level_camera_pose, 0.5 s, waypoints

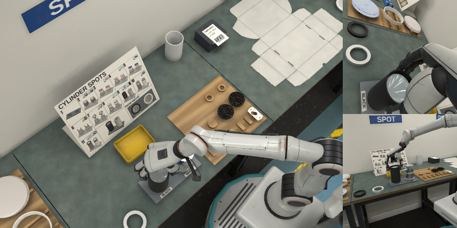R 11 1427 455, 1 100 0, -100 1 -9, 88, tips 22 11 177, 33 121 178, 9 121 178, -14 57 94, -30 55 84. Base. Camera 1566, 4 89 45, 100 -4 0
R503857364501600500400501491088t500500500i500500500m500500500r500500500l500500500 B500500500

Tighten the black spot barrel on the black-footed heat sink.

R502857364500600500422500438088m500499500
